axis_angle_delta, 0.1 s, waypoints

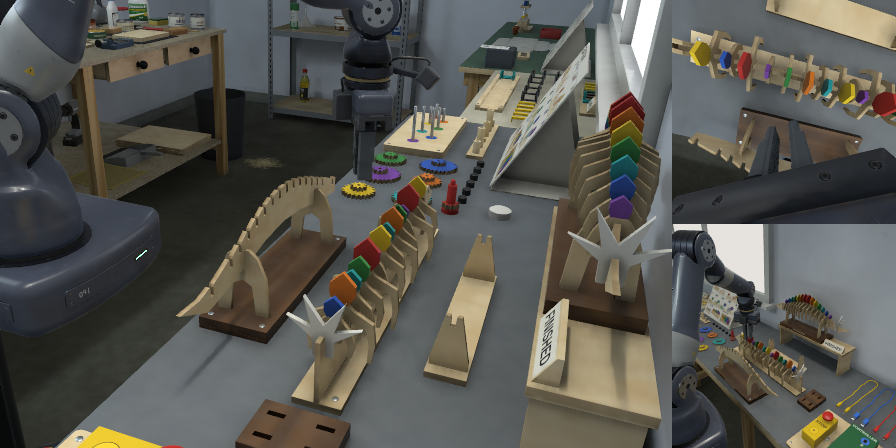R 462 240 179, 0 0 -100, 52 -85 0, 15. Base. Camera 721 -600 491, -30 86 -42, 94 35 4

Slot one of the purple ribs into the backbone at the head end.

position: 1.6 1.1 -0.7; rotation: -0.01 0.00 -1.00 9.5
base: 0.0 0.0 0.0
